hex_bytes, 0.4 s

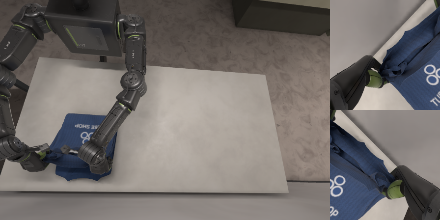R -456 789 20, -4 92 39, 8 40 -91, 2, tips 17 34 126, 21 52 126, 2 49 126, -13 47 122, -28 49 109. L -217 791 11, 6 91 41, 16 -41 90, 2, tips 14 -36 126, 23 -51 126, 6 -53 127, -13 -47 122, -28 -49 110. Base. Camera 1740, 9 95 31, 100 -10 0

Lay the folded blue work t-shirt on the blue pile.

80185E848800800800FFF8008008008008008008008008008008008008008008007F77A7850800800800FFF800800800800800800800800800800800800800800800800800800
